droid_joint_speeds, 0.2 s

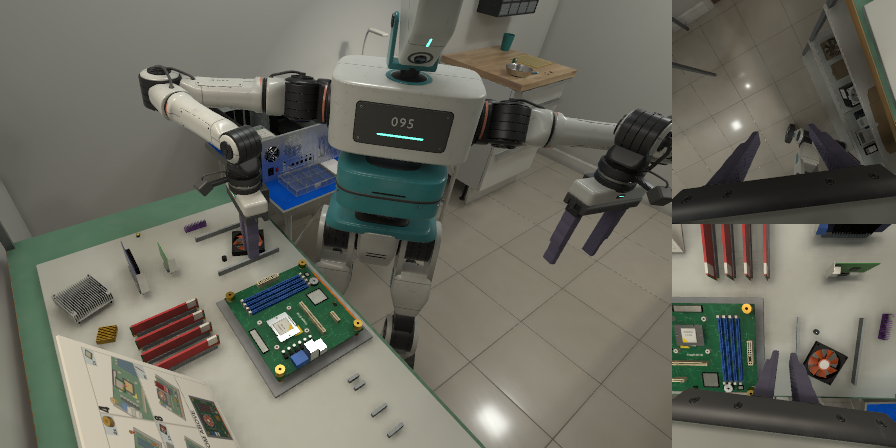R joints 103 77 -103 135 -88 87 110, 318 -292 87, 1 1 -100, -79 -61 -1, 20. L joints 121 87 -96 128 107 -108 -110, 300 368 199, 0 0 -100, 45 -89 0, 90. Torso joints 367. Base. Camera 949 -44 703, -78 -7 -63, -15 99 7

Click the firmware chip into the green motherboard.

[-0.05, 0.77, 0.07, -0.11, -0.09, 0.15, -0.64, 0.84, 0.00, 0.00, 0.00, -0.01, 0.00, 0.00, -0.01, 0.30, 0.000, 0.000, 0.000, 0.00]
